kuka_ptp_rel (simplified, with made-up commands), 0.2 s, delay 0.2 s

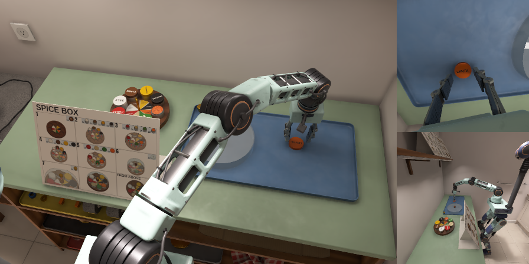R joints 21 72 -26 48 31 61 -51, 633 -347 51, 9 0 -100, -12 99 -1, 60. Torso joints 396. Base. Camera -153 -221 1043, 59 18 -79, 22 -97 -6

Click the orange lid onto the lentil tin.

PTP_REL {A1 0.15, A2 0.92, A3 0.24, A4 -0.49, A5 0.03, A6 -0.51, A7 0.08}
